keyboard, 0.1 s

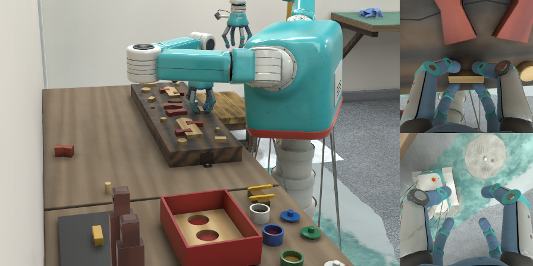R 158 417 2074, 2 100 0, 95 -2 31, 60, tips 0 -36 123, 36 0 123, 0 37 124, -37 0 124. L 18 541 1627, 2 100 0, -82 2 58, 30, tips 0 20 122, 21 0 122, 0 -24 122, -23 0 122. Base. Camera 599, 1 36 93, 100 -3 0

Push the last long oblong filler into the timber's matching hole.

R> x1 L> z15 thumb 0 3 0 index 3 0 0 ring -2 0 0
